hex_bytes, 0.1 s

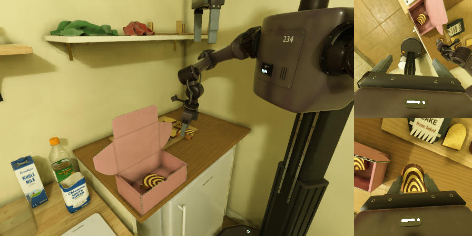R 38 437 812, -20 98 5, 29 1 96, 58. L 74 12 561, 0 100 0, -20 0 98, 110. Base. Camera 1472, 0 41 91, 100 0 0

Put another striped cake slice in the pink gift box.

8087E97FD7FD7FD81C788800800800800800800000800800800
